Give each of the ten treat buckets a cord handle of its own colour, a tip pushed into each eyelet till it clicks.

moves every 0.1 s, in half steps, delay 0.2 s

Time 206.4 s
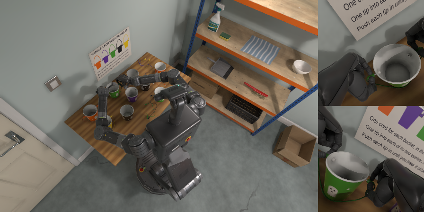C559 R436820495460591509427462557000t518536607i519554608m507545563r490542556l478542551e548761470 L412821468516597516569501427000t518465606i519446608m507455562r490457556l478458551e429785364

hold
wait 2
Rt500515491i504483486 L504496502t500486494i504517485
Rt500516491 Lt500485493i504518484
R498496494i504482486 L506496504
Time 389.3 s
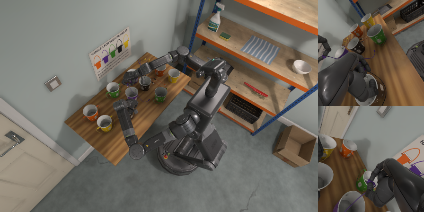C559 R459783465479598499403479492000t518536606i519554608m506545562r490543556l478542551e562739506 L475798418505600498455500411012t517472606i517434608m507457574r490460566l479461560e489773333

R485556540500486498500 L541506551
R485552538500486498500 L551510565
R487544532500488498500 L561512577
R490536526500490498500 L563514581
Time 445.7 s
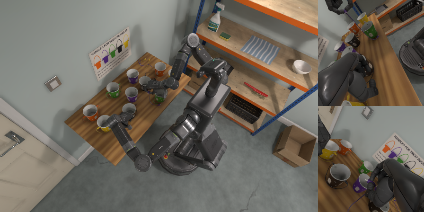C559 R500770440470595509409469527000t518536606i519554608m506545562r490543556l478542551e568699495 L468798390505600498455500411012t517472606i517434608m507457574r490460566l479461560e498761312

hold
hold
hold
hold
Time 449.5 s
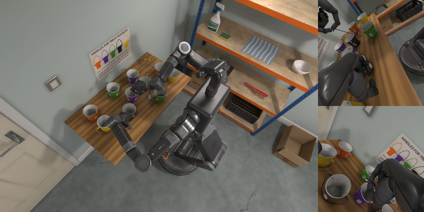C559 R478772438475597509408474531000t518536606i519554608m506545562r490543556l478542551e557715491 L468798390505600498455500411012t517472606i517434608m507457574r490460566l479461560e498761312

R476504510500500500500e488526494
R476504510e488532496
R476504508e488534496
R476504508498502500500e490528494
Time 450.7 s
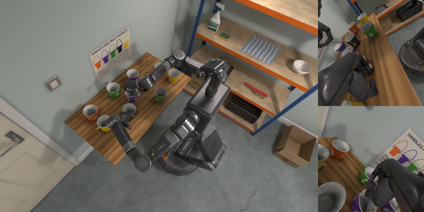C559 R463778446479597508409477533000t518536606i519554608m506545562r490543556l478542551e552733491 L468798390505600498455500411012t517472606i517434608m507457574r490460566l479461560e498761312

R491534544e502546512 L535496553500488502500
R491534542e504542512 L543494569500482502500
R491536544500502500500 L553494583500478500500
R491534542500502498500 L558494593500476500500
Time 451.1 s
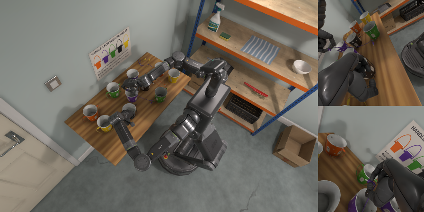C559 R460785454480598507408479534000t518536606i519554608m506545562r490543556l478542551e553740494 L471798396505600498459500409012t517472606i517434608m507457574r490460566l479461560e497763314

R491536542 L562500597502476500500
R491534542 L562504599502474500500
R491534542498502498500 L562508599502474500500
R491530540 L562512599500474500500
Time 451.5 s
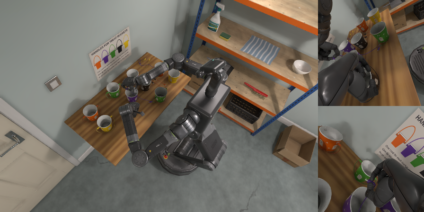C559 R457792462482598507409481535000t518536606i519554608m506545562r490543556l478542551e554745496 L482797414505600498474499403012t517472606i517434608m507457574r490460566l479461560e493770322

R493526534 L560516595500474500500
R496522528 L558518589500476500500
R498514518 L549518577502480502500
R500508510500500500500 L541514563502484502500
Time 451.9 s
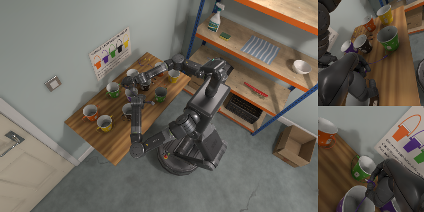C559 R455799470483598506409482536000t518536606i519554608m506545562r490543556l478542551e555749497 L493800434506600499492499400012t517472606i517434608m507457574r490460566l479461560e490779338

R500502504 L531510545502488500500
L521504530500492500500
L512502514
hold
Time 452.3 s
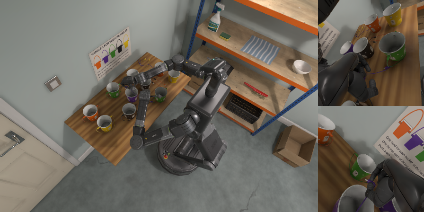C559 R454802473483598506409482536000t518536606i519554608m506545562r490543556l478542551e556751497 L502804447506600500504500400012t517472606i517434608m507457574r490460566l479461560e489786353

hold
hold
L496496490
L492496480502502502500
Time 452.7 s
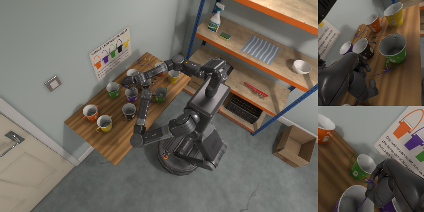C559 R454802473483598506409482536000t518536606i519554608m506545562r490543556l478542551e556751497 L502804448505600500505500400012t517472606i517434608m507457574r490460566l479461560e489786354

L483494462502504502500
L475492446502506502500
R508494500 L465488429502508502500
R512490498 L459488413502510502500
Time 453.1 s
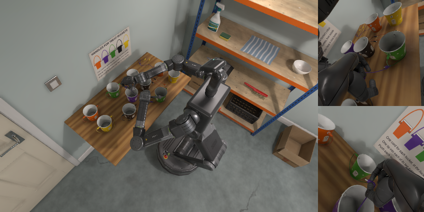C559 R454802473483598506409482536000t518536606i519554608m506545562r490543556l478542551e556751497 L499803442504600501503501400012t517472606i517434608m507457574r490460566l479461560e490783345

R520484494500498500500 L452486403502512502500
R528480490500496500500e510484518 L450486401502512502500
R540472487500494500500 L448486399502512502500
R546466483500494500500 L450486401502510502500
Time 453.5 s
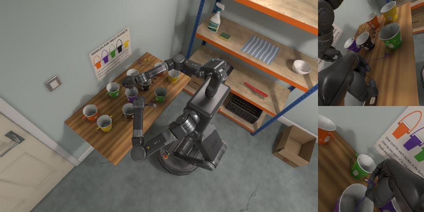C559 R457800472483598506408482536000t518536606i519554608m506545562r490543556l478542551e557750499 L491801426503600503496503400012t517472606i517434608m507457574r490460566l479461560e492776330

R552462481500494500500 L454486405502510502500
R554462479500494500500 L459488413502510504500
R554460479500492500500 L465490429502508502500
R554460479500492500500e520474524 L473492444500506502500
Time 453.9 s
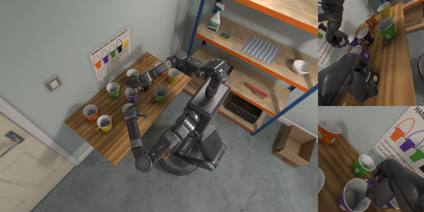C559 R465794468483598506407482532000t518536606i519554608m506545562r490543556l478542551e560746504 L481799406502600504489504401012t517472606i517434608m507457574r490460566l479461560e500760310

R554462481500492500500e520472524 L481494464500504500500
R554462479500492500500e518474520 L490494480
R556466479500492500500e516480516 L498496492500502500500
R554464479500492500500e520480520
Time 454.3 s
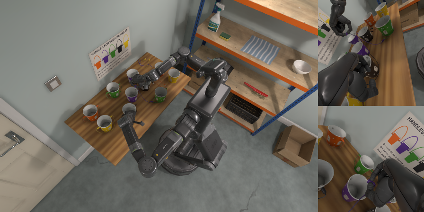C559 R476786464482598505406481527000t518536606i519554608m506545562r490543556l478542551e565742510 L475798396501600505485505401012t517472606i517434608m507457574r490460566l479461560e504746303

R556470481500492500500e516482514
R556472481500492500500e518484516
R556472481500492500500e520482518
R558476481500492500500
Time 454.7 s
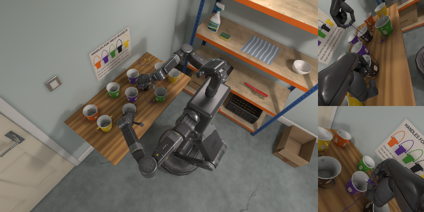C559 R486780459481598504404480522000t518536606i519554608m506545562r490543556l478542551e569738514 L475798396501600505484505401012t517472606i517434608m507457574r490460566l479461560e505745303

R558474481500492500500
R556472481500492500500
R554474481500494500500
R550476483500494500500
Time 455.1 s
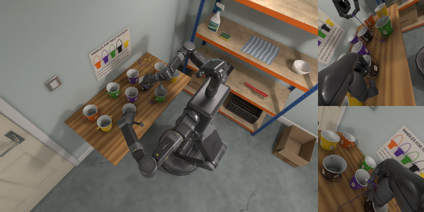C559 R498774455480598503403480516000t518536606i519554608m506545562r490543556l478542551e574734518 L475798396501600505484505401012t517472606i517434608m507457574r490460566l479461560e505745303

R546478483
R542480485500496500500e508478502
R538482485
R534484485
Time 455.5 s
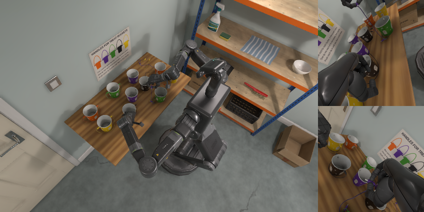C559 R506771452479598503403479513000t518536606i519554608m506545562r490543556l478542551e576732519 L475798396501600505484505401012t517472606i517434608m507457574r490460566l479461560e505745303

R530486487
R526484488
R522484490
R518484492
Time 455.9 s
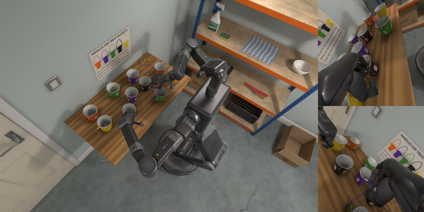C559 R513767449479598503403479512000t518536606i519554608m506545562r490543556l478542551e577729519 L475798396501600505484505401012t517472606i517434608m507457574r490460566l479461560e505744303

R512482496
R508480498
R506480498
R506482500
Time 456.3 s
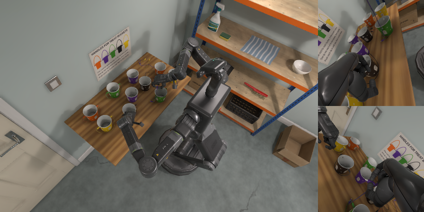C559 R516764447479598503403479512000t518536606i519554608m506545562r490543556l478542551e576726518 L475798396501600505484505401012t517472606i517434608m507457574r490460566l479461560e505744303

R504482500
R504480500
R504480500
R504480500
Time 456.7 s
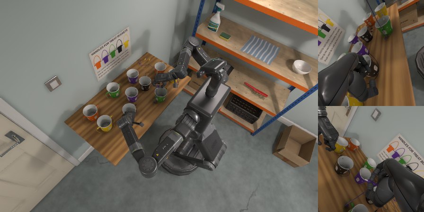C559 R516761447479598503403479512000t518536606i519554608m506545562r490543556l478542551e577725518 L475798396501600505484505401012t517472606i517434608m507457574r490460566l479461560e505744303

R504480500
R504480500
R504480500
R504480500
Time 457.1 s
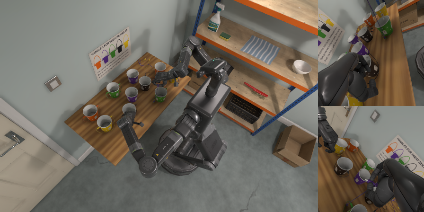C559 R517757446480598503403479512000t518536606i519554608m506545562r490543556l478542551e577723518 L475798396501600505484505401012t517472606i517434608m507457574r490460566l479461560e505744303

R504482500
R504482500
R504484500
R504486500
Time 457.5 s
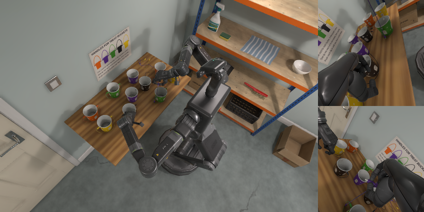C559 R517754446480598503403479512000t518536606i519554608m506545562r490543556l478542551e577721517 L475798396501600505484505401012t517472606i517434608m507457574r490460566l479461560e505744303

R504490500
hold
R502496502
hold
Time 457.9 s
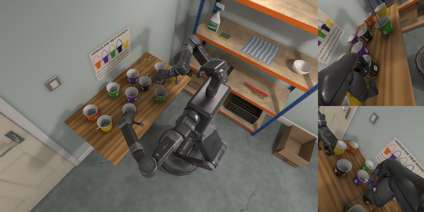C559 R517752446480598503403479512000t518536606i519554608m506545562r490543556l478542551e577719517 L475798396501600505484505401012t517472606i517434608m507457574r490460566l479461560e505744303

hold
hold
hold
hold
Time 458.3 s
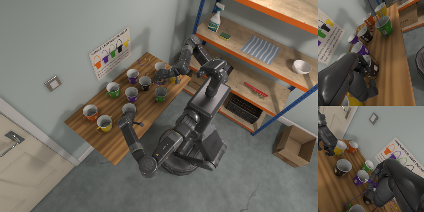C559 R517752446480598503403479512000t518536606i519554608m506545562r490543556l478542551e577719517 L475798396501600505484505401012t517472606i517434608m507457574r490460566l479461560e505744303

R500500502 L502500502
hold
hold
L500498502
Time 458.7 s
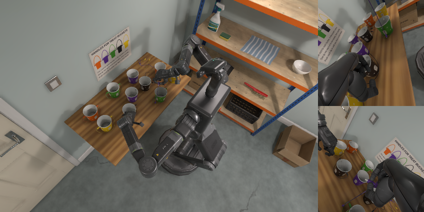C559 R517752446480598503403479512000t518536606i519554608m506545562r490543556l478542551e577719517 L475798396501600505484505401012t517472606i517434608m507457574r490460566l479461560e505744303

hold
hold
hold
hold
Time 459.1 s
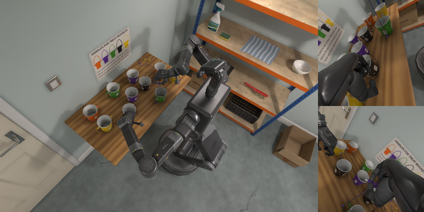C559 R517752446480598503403479512000t518536606i519554608m506545562r490543556l478542551e577719517 L475798396501600505484505401012t517472606i517434608m507457574r490460566l479461560e505745303

hold
hold
hold
hold
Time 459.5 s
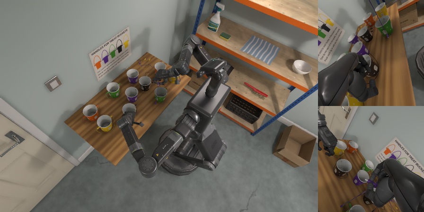C559 R517752446480598503403479512000t518536606i519554608m506545562r490543556l478542551e577719517 L475798396501600505484505401012t517472606i517434608m507457574r490460566l479461560e505745303

hold
hold
hold
hold
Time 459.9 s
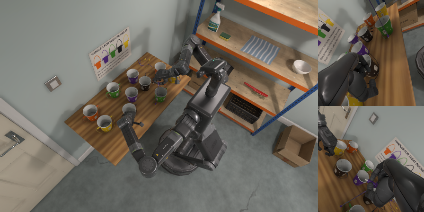C559 R517752446480598503403479512000t518536606i519554608m506545562r490543556l478542551e577719517 L475798396501600505484505401012t517472606i517434608m507457574r490460566l479461560e505745303

hold
hold
hold
hold
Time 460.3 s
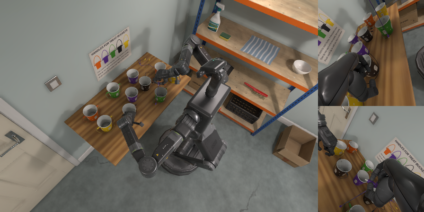C559 R517752446480598503403479512000t518536606i519554608m506545562r490543556l478542551e577719517 L475798396501600505484505401012t517472606i517434608m507457574r490460566l479461560e505745303

hold
hold
hold
hold
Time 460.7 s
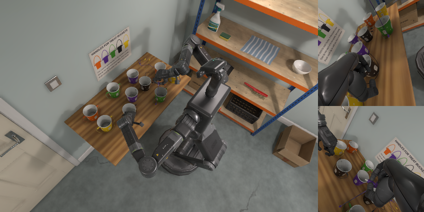C559 R517752446480598503403479512000t518536606i519554608m506545562r490543556l478542551e577719517 L475798396501600505484505401012t517472606i517434608m507457574r490460566l479461560e505745303

hold
hold
R498498500
R494498498
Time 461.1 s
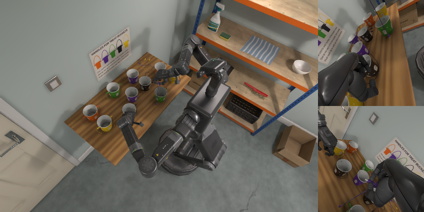C559 R517752446480598503403479512000t518536606i519554608m506545562r490543556l478542551e577719517 L475798396501600505484505401012t517472606i517434608m507457574r490460566l479461560e505745303

R486498494 L502498502
R480500490e486494486
R472500488
R468498487
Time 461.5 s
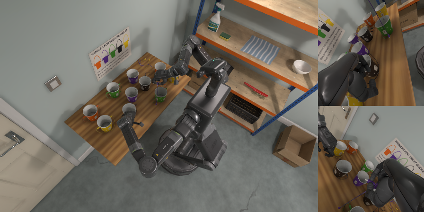C559 R515752445480598502403479512000t518536606i519554608m506545562r490543556l478542551e576719516 L475798396501600505484505401012t517472606i517434608m507457574r490460566l479461560e505745303

R466496485
R466498487
R466500487
R466498487
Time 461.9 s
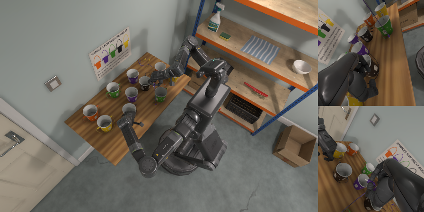C559 R508752442480598503403480512000t518536606i519554608m506545562r490543556l478542551e572719512 L475798396501600505484505401012t517472606i517434608m507457574r490460566l479461560e505745303

R466498487
R468498487
R470500487
R472498488
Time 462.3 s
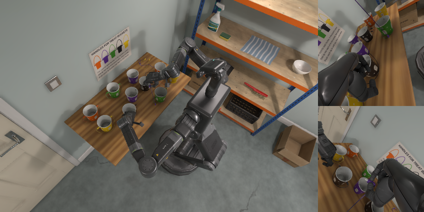C559 R501752439480598503403480512000t518536606i519554608m506545562r490543556l478542551e568719508 L475798396501600505484505401012t517472606i517434608m507457574r490460566l479461560e505745303

R480500492
R488500496
R498502500500500502500
R506502504
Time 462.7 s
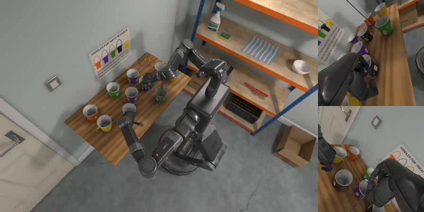C559 R496752437480598503403480512000t518536606i519554608m506545562r490543556l478542551e564720504 L475798396501600505484505401012t517472606i517434608m507457574r490460566l479461560e505745303

R510504506
R512504508
R512504508
R512506506
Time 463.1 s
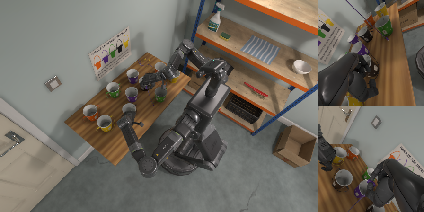C559 R496753437479598503403479512000t518536606i519554608m506545562r490543556l478542551e564720505 L475798396501600505484505401012t517472606i517434608m507457574r490460566l479461560e505745303

R510508506
R510512506e504498504
R510518504
R508524504
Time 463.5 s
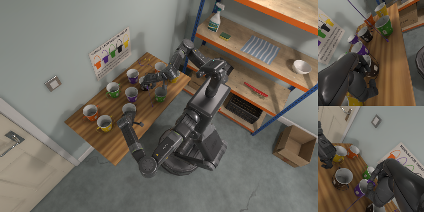C559 R498754438479598503403479512000t518536606i519554608m506545562r490543556l478542551e565721506 L475798396501600505484505401012t517472606i517434608m507457574r490460566l479461560e505745303

R506530504
R506534504
R506534502
R506534502
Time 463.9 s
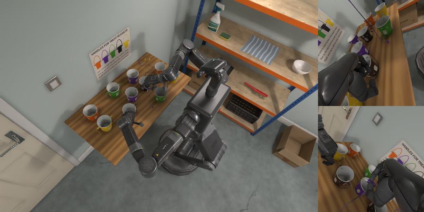C559 R499760439479598503403479512000t518536606i519554608m506545562r490543556l478542551e566723507 L475798396501600505484505401012t517472606i517434608m507457574r490460566l479461560e505745303

R506530502
R506526502
R504520502
R504512502
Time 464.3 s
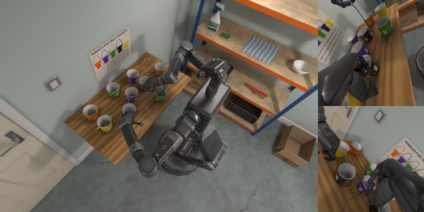C559 R500767439479598503403479512000t518536606i519554608m506545562r490543556l478542551e566727508 L475798396501600505484505401012t517472606i517434608m507457574r490460566l479461560e505745303

R502504500
hold
hold
Rt501512495i504485488
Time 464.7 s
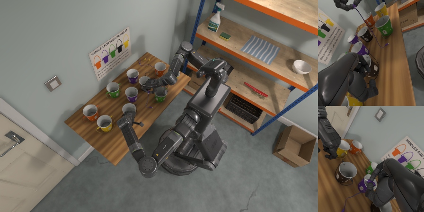C559 R500769439479598503403479512000t518536606i519554608m506545562r490543556l478542551e565729509 L475798396501600505484505401012t517472606i517434608m507457574r490460566l479461560e505745303

hold
hold
hold
hold
